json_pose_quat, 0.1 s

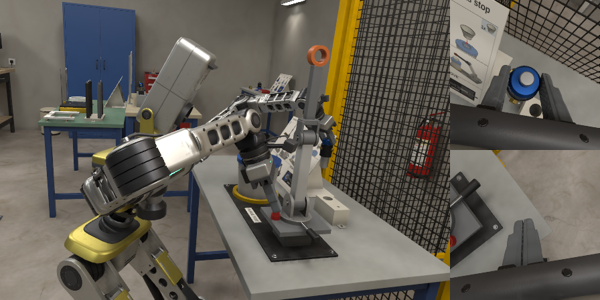R 431 -93 208, 44 8 -89, 17 -99 -1, 0. L 497 466 265, 41 55 -73, 80 -60 0, 37. Base. Camera 553 -816 538, -33 91 -27, 93 36 8
{"right": {"position": [0.431, -0.093, 0.208], "rotation": [0.024, -0.970, -0.080, -0.229], "gripper": 0.000}, "left": {"position": [0.497, 0.466, 0.265], "rotation": [0.165, -0.832, -0.414, -0.331], "gripper": 0.037}, "base": [0.000, 0.000, 0.000]}

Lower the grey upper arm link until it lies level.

{"right": {"position": [0.431, -0.049, 0.237], "rotation": [0.047, -0.949, -0.119, -0.288], "gripper": 0.005}, "left": {"position": [0.471, 0.501, 0.293], "rotation": [0.166, -0.831, -0.414, -0.332], "gripper": 0.000}}
